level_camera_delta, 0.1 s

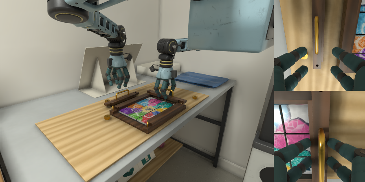R 130 277 716, 0 100 0, 69 0 73, 24, tips 19 -20 130, 19 20 130, -19 20 131, -19 -20 130. L -90 223 721, 0 100 0, 72 0 -69, 40, tips 18 28 131, 19 -28 131, -19 -28 131, -19 28 131. Base. Camera 332, 0 34 94, 100 1 0

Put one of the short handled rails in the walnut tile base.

R500505500500500500485t500513495i500479492m500478491r500521491 L500500500500500500501m500499500r500500500 B500500500
